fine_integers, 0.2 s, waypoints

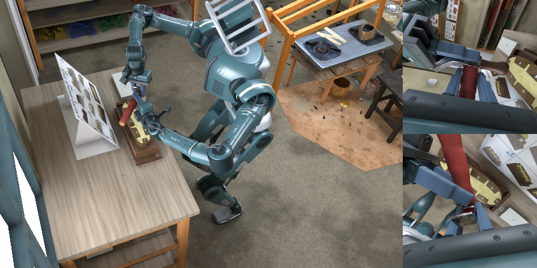R 436 -67 245, -2 4 -100, 77 -63 -4, 25. L 458 -38 244, 10 -99 -6, -2 6 -100, 31. Base. Camera 763 1140 1476, -30 -57 -77, -91 40 7
43605,-6726,24535,-27969,-13227,-33,2486,45793,-3841,24393,-1304,22361,-21136,3058,0,0,0

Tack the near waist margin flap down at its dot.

43593,-6715,24462,-27972,-13227,-23,4431,45745,-3910,24514,-1242,22334,-21155,17,-5,-11,0
